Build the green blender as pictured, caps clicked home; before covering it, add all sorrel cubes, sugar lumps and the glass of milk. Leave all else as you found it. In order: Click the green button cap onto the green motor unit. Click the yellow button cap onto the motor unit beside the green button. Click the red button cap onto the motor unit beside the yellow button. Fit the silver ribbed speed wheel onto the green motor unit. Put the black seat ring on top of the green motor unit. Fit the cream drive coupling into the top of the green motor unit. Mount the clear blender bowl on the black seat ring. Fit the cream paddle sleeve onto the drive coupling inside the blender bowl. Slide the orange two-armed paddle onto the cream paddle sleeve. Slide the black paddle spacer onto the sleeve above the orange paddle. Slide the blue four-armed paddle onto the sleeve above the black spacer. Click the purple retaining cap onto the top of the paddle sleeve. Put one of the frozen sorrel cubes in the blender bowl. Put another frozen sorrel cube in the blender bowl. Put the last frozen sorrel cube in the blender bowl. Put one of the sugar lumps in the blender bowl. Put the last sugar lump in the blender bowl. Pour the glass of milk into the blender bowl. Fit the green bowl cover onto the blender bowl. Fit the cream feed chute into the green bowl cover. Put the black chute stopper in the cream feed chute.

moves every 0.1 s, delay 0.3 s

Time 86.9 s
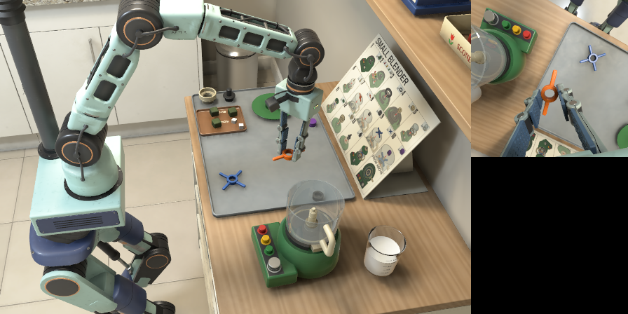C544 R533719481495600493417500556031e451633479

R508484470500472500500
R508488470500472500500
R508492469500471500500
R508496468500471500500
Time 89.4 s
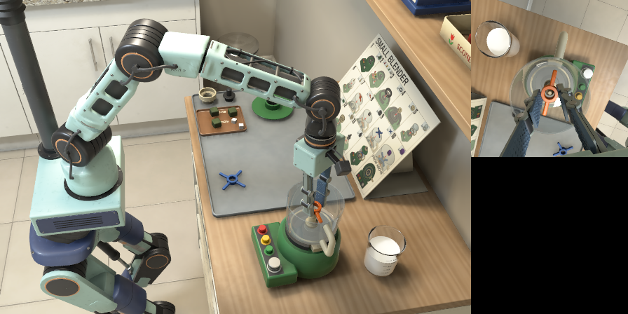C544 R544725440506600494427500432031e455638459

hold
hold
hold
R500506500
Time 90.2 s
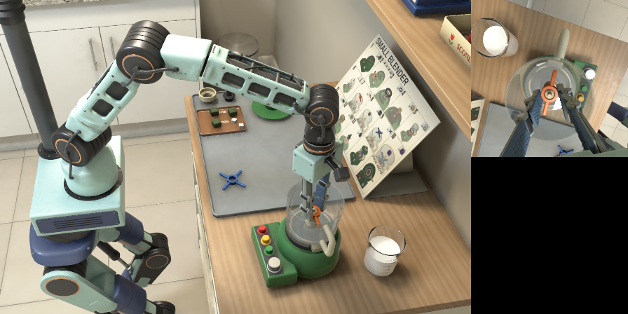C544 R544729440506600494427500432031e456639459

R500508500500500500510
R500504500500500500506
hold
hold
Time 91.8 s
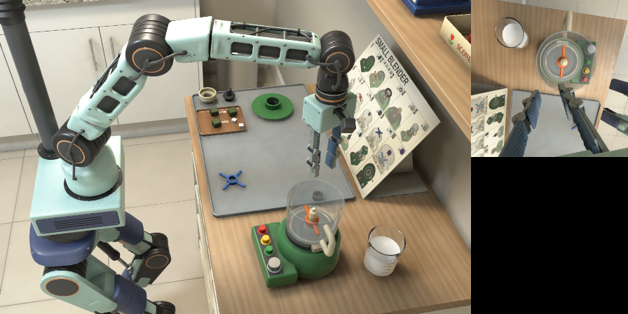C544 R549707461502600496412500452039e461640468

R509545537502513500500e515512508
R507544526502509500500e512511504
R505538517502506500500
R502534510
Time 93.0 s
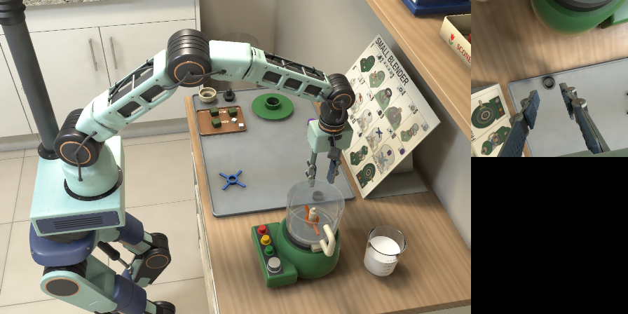C544 R556754485499600500403500478043e475653475

hold
R500500500
hold
R500501500
R500506499499500500500
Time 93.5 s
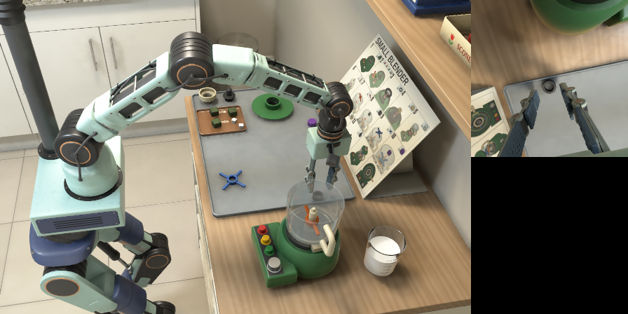C544 R556757485500600500403500478043e476654475

R500513499
R500518500
R500518499
R500514499
R500509500500500499500
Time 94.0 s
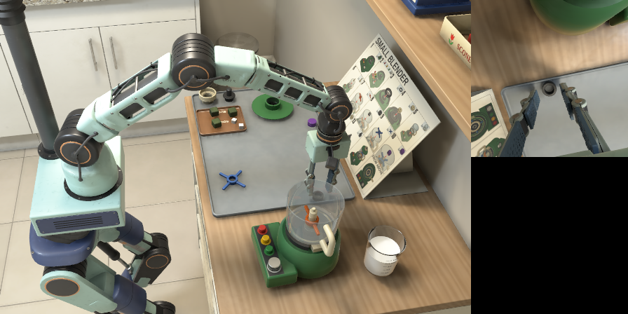C544 R556761485500600500403500478043e477656475

hold
hold
R500500500
R500500500500500500460
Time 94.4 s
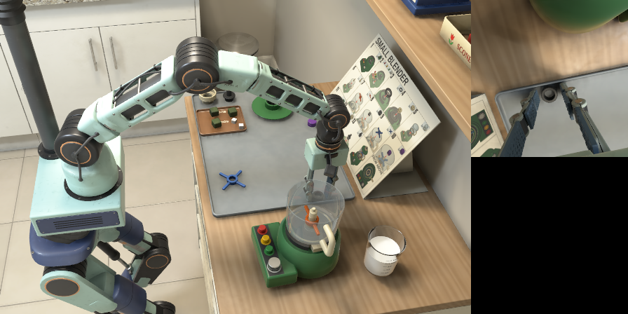C544 R556766485500600500403500478043e478657475

R500500500500500500460
R500500500500500500460
hold
hold
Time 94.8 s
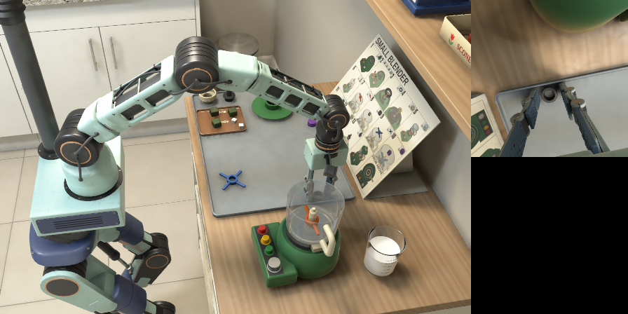C544 R556766485500600500403500478031e478657475

hold
hold
hold
R500489500
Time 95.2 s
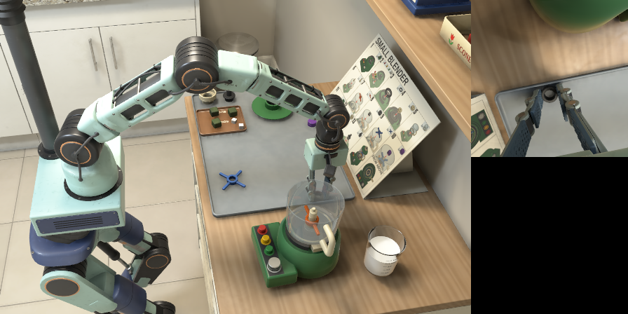C544 R556766485500600500403500478028e478657475

R500476500e494491497
R500461498e490487496
R499450495e486484497
R498444489
R496443482
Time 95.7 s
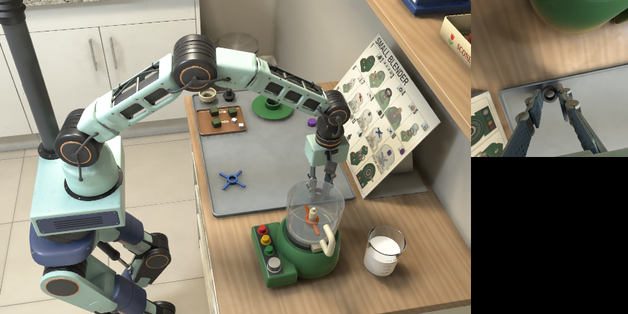C544 R556759485500600499403500478028e475653475

R494446475
R492447471
R491450467
R491453464
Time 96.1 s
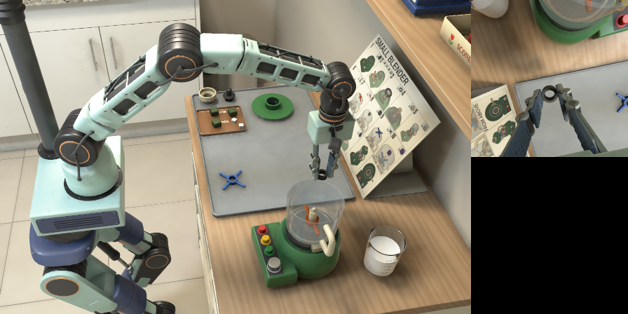C544 R555735479501600500403501478028e468646472

R490459458
R487469454500501501500
R486485451
R487501451
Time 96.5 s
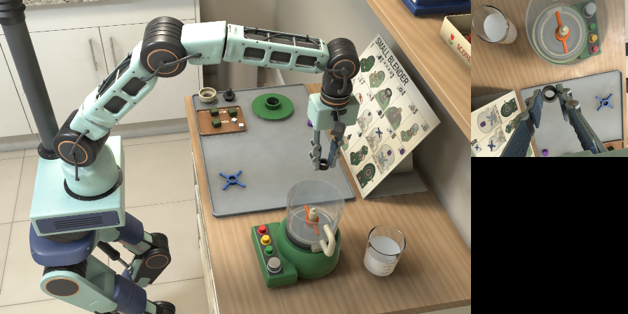C544 R551713464501600500403501478028e462642467

R491516464
R494524478
R498527491e498500493
R500526498e499501495
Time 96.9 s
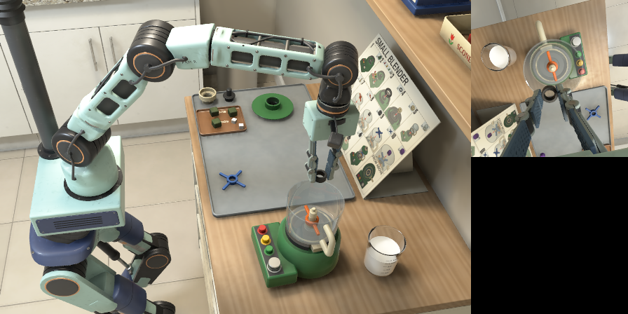C544 R545708443500600500402500479028e459641461

R500518500
R500509501
R500503500
hold
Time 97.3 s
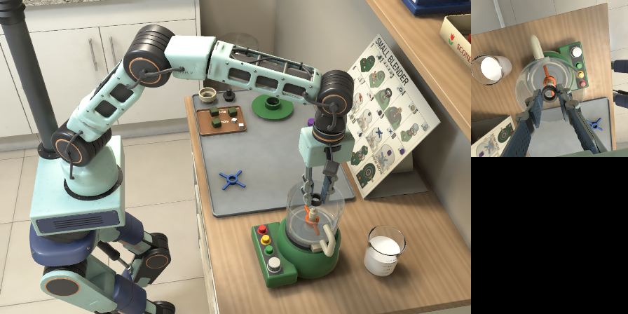C544 R544720439500600500402500478028e459641459

hold
hold
R500505500
R500509500500499499500
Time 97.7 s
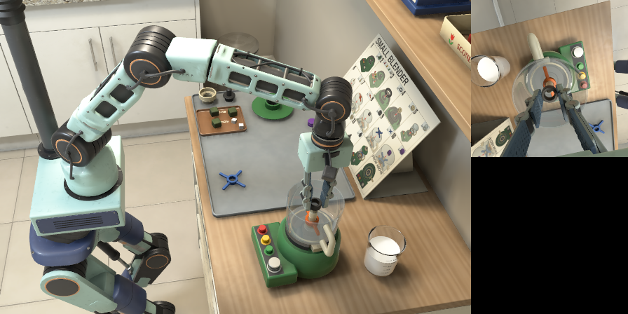C544 R544721439500600500402500478028e459641459

R499510500
R499508500
R500507500
R500507500
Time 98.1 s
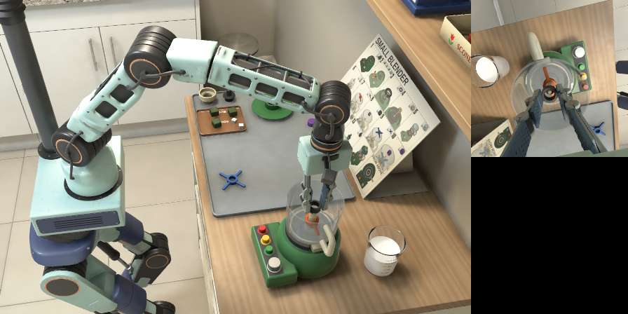C544 R544724439501600500403501478028e459641458

R500504500
hold
hold
R500506500
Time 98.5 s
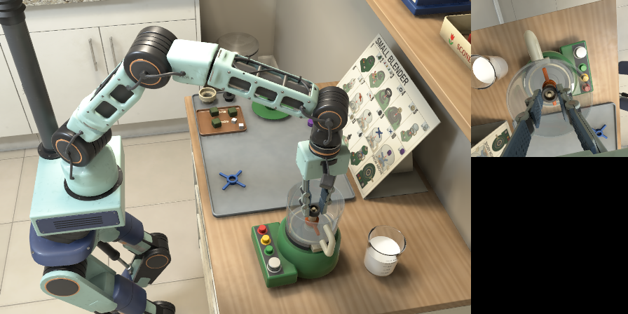C544 R544727439501600500403501478028e459641458

R500511501
R500512501
R500508500500500500510
R500504500500500500506
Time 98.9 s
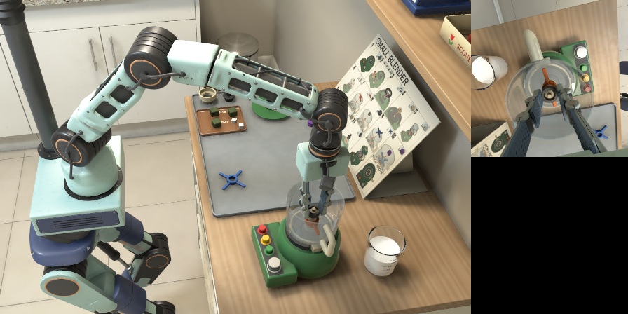C544 R544729439501600500403501478028e460642458

hold
R500500500
R500498500
R500488500
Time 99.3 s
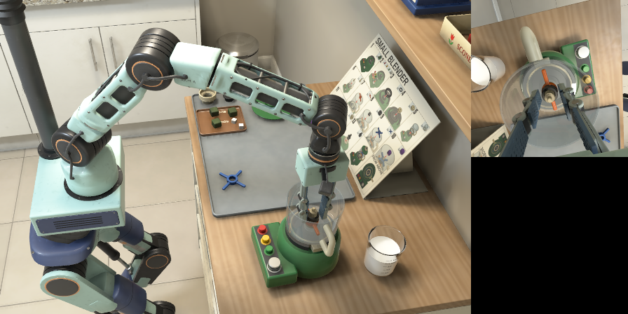C544 R544731439501600500403500478034e460642458

R500475500
R499460501
R496452505
R485461520
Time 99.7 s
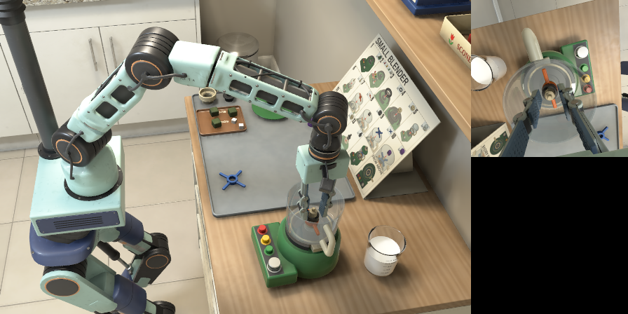C544 R544726439501600500403501478034e459641459

R473477535500500500513
R466497545
R464512547
R465521545
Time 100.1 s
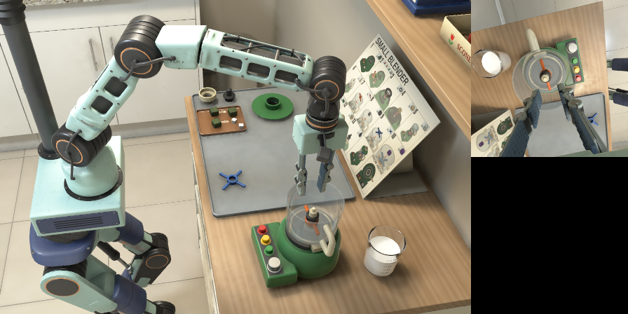C544 R537710448501600499403501478035e451634464

R465524544
R466528544501500501500
R467531543
R469534540
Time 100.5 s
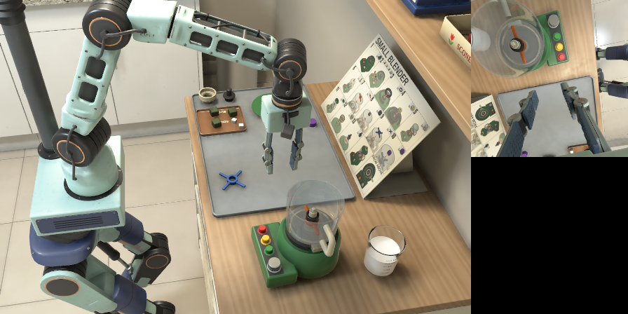C544 R522718468502600499403501478047e436627473

R469536540
R471537539
R473537536
R476535530
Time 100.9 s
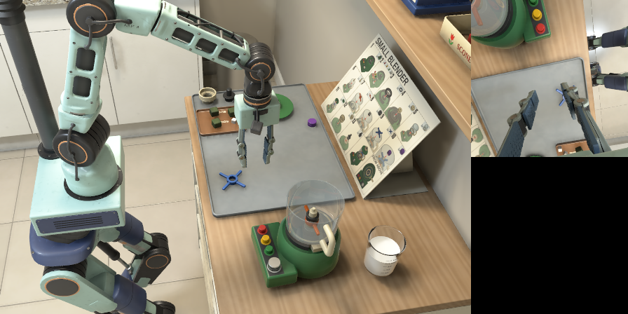C544 R508733486501600500403501478047e430624478

R482531522
R491529512e516505498
R497526505
R499517501
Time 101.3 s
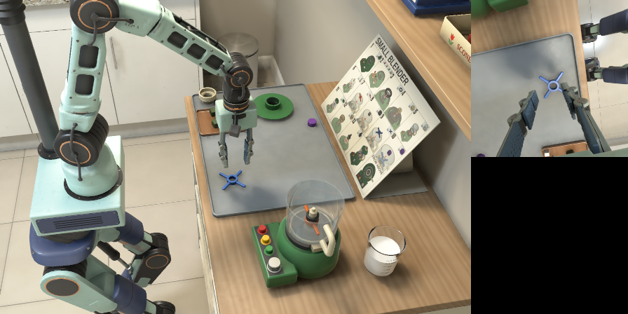C544 R498749499501600500403501478047e431625480

R500509500
R500504499500501500500
hold
R500499500500500500500
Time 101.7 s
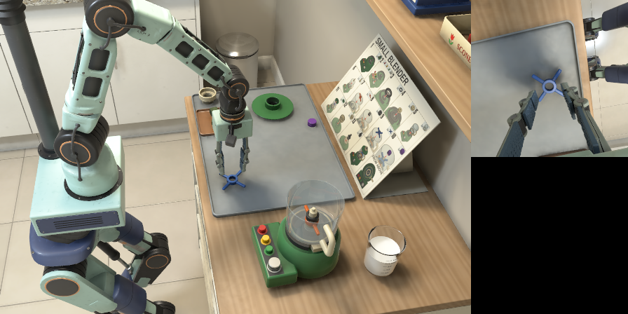C544 R497757501501600500403501478047e437627479

hold
R500501500
R500506500
R500512500500500501500
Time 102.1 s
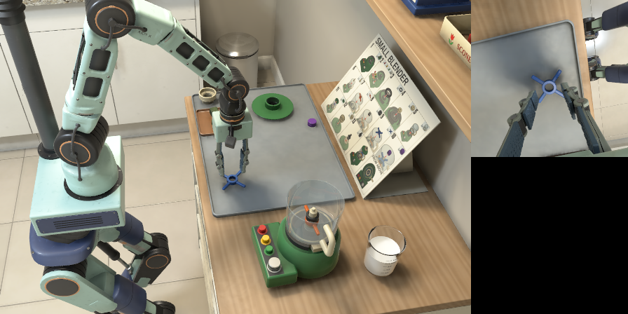C544 R497757501501600500402501478047e437627479

R500517500
R500518500
R500513500
R500508500
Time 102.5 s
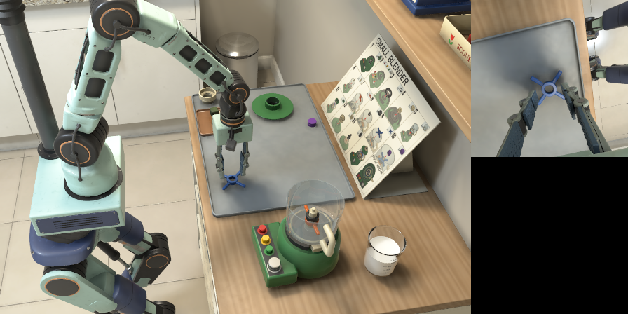C544 R497762501500600500402500478047e441628479

R500504500
hold
hold
R500500500500500500460
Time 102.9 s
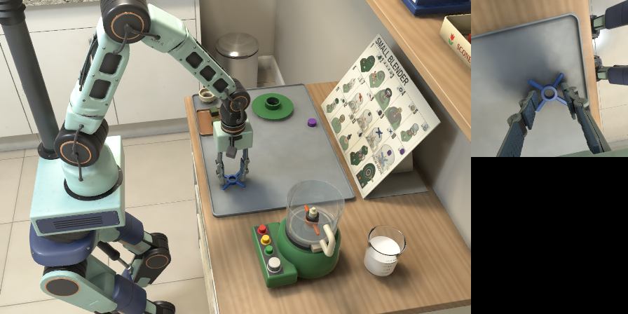C544 R497766501500600500402500478047e444630480

R500500500500500500460
R500500500500500500460
R500500500500500500464
hold
hold
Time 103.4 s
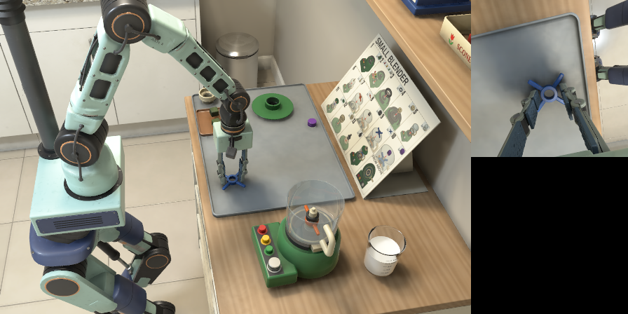C544 R497766501500600500402500478035e444630480

hold
hold
R502490499
R504478496500499500500
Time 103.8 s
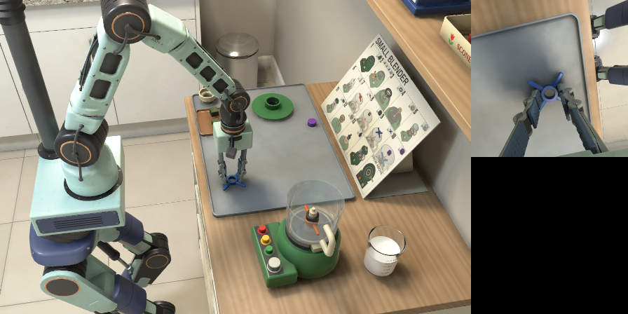C544 R497766501500600500402500478034e444630480

R509465488500495500500
R515457480500492500500
R521452474500490500500
R523453470500489500500
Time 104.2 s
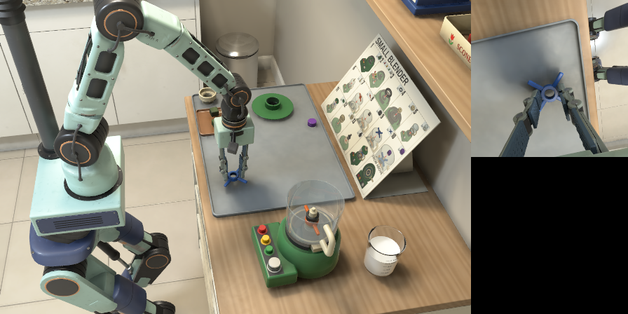C544 R499757498500600500403500475034e439627479

R525454468500488500500
R526454467500488500500
R528455465499487501500
R528459463499486501500
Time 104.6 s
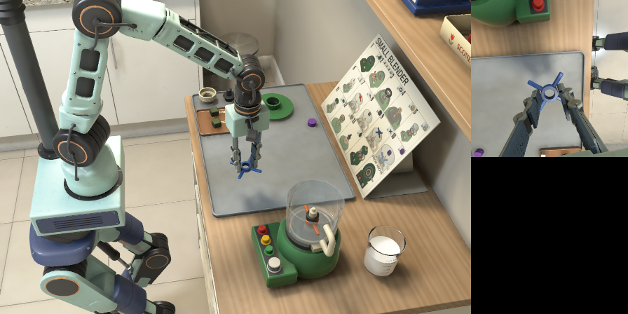C544 R508736486500600500408501460034e432625476

R531463460500485500500
R532468458500485500500
R535475455499484500500e528514478
R537482453499483500500
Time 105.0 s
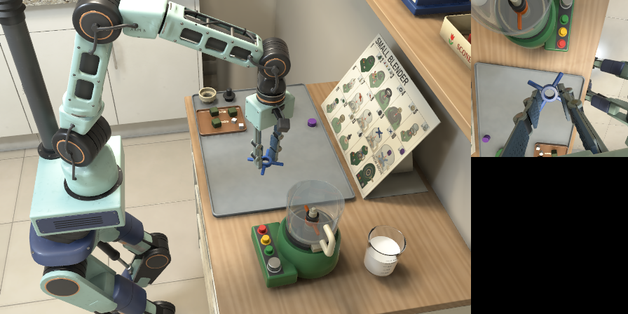C544 R520717470500600500419500442034e436627472

R537490452500482499500
R534497456500482499500
R527509466499487499500
R518520477499493500500
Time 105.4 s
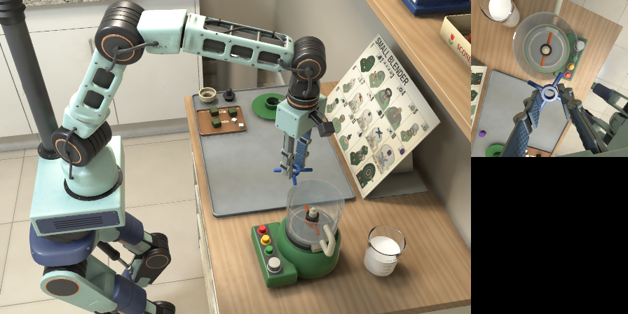C544 R536708450499600500436500423034e449634462

R509527489
R503527497
R500519500500500499500
R500510501
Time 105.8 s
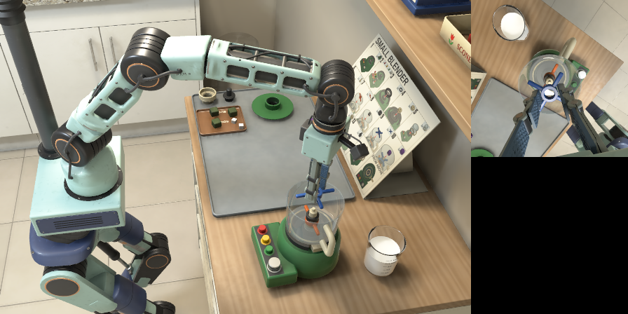C544 R544715440499600500447499415034e459642456

hold
R500501500
hold
hold
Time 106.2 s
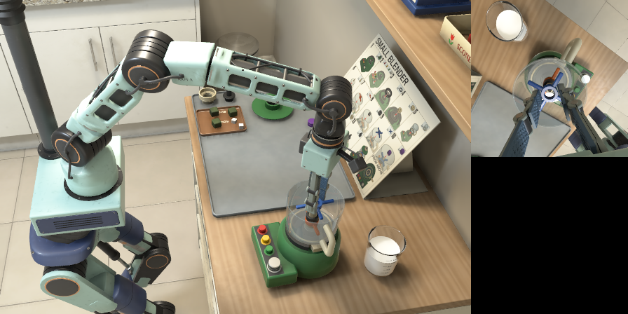C544 R544721440500600500447500415034e458642456

R500506500
R499512500
R499513500
R499510500
R500509500
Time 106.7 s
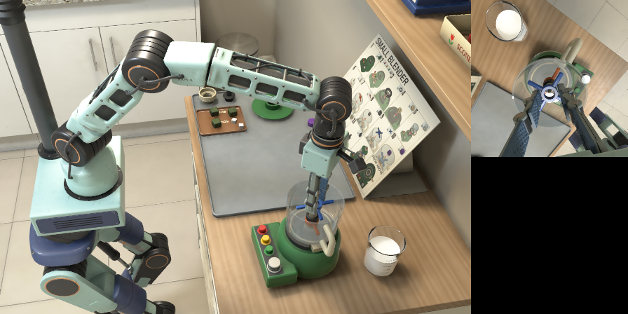C544 R544722440500600500447500415034e459642455

R500509500
hold
hold
R500500500
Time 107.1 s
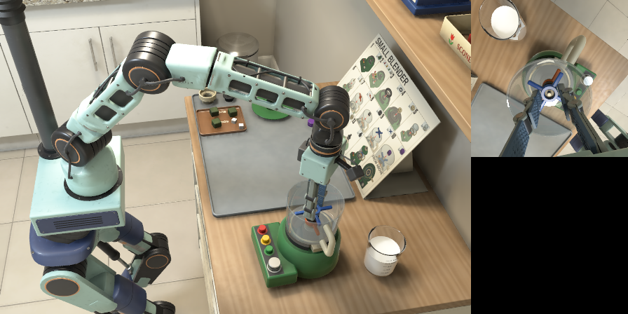C544 R544727439500600500447500415034e459642455

hold
R500500500500500500510
R500500500500500500506
hold
hold
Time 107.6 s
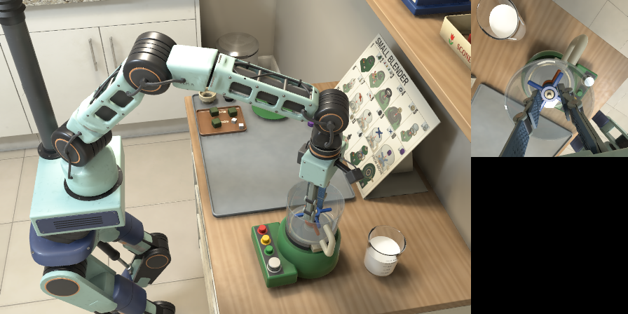C544 R544728439500600500447500415034e459642455

R500498500
R500489500
R500477501
R501463506
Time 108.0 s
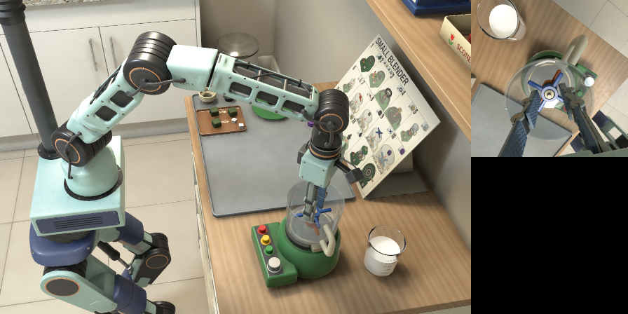C544 R544728439500600500447500415040e459642455

R502456515500499500500
R504470534499494500500
R507489550499489500500
R508502559500488499500e503498516
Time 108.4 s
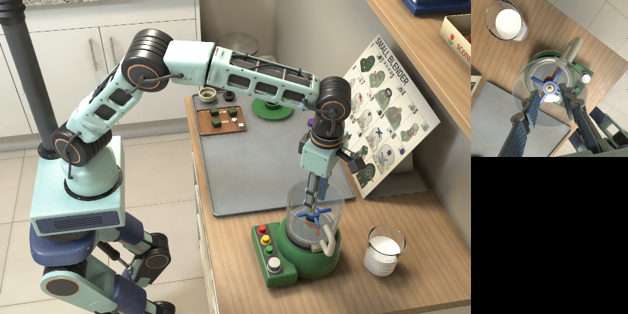C544 R544715441500600500447500415040e458640458

R507508560500489499500e503499515
R507511560500489499500
R508512562500489499500
R507513560500489499500
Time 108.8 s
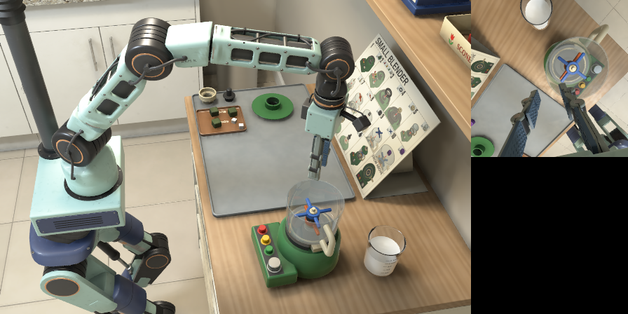C544 R547711463501600499460500408040e459639465

R507515559500489498500
R507517559500489498500
R507519558500489499500
R507520558501490499500
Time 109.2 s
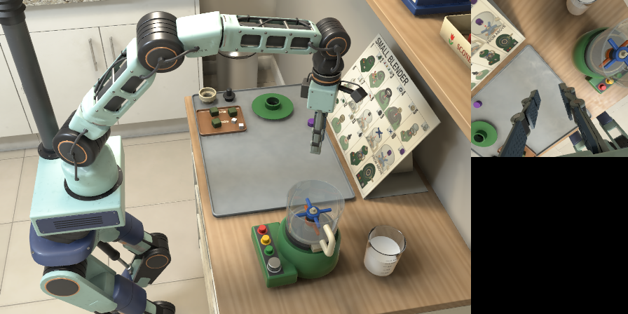C544 R550716489503600499476499403040e463641474

R507522556501490498500
R507524556500489498500e517519522
R507524555500490498500
R507526555501490499500
